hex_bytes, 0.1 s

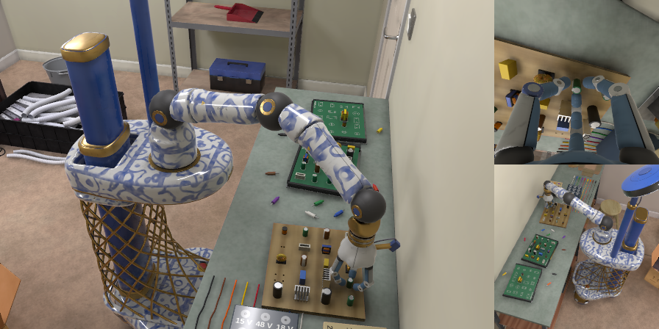R 263 903 705, -1 100 0, -38 -1 -92, 23, tips 0 -19 147, 17 10 147, -17 9 147. Base. Camera 940, 0 61 79, 100 0 0

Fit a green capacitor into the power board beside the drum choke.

800800800800800800D938008148007F37F280081A7F3800800800800
